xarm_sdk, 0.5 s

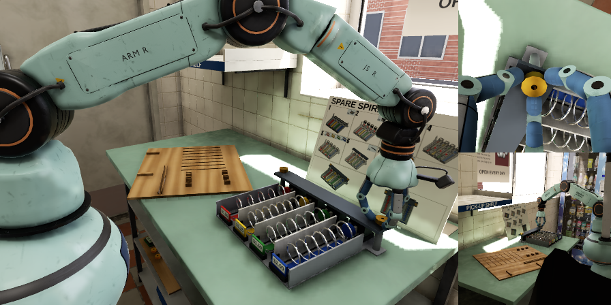R 599 -262 90, 1 -1 -100, -98 19 -1, 27, tips 0 -22 146, 18 10 146, -19 10 146. Base. Camera 15 -530 451, 51 78 -35, 83 -55 0
arm.set_servo_cartesian([598.7, -262.2, 90.4, -179.3, -0.2, -101.0])
arm.set_gripper_position(161)
arm.move_thumb(0.0, -21.9, 146.2)
arm.move_index(18.1, 10.3, 146.2)
arm.move_middle(-19.0, 10.3, 146.5)
base.move(0.0, 0.0, 0.0)

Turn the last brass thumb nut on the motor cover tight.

arm.set_servo_cartesian([599.2, -262.1, 90.3, -180.0, -0.5, -66.2])
arm.set_gripper_position(174)
arm.move_thumb(0.0, -22.4, 146.1)
arm.move_index(19.5, 11.5, 146.2)
arm.move_middle(-20.3, 11.5, 146.5)
base.move(-0.1, 0.2, 0.0)
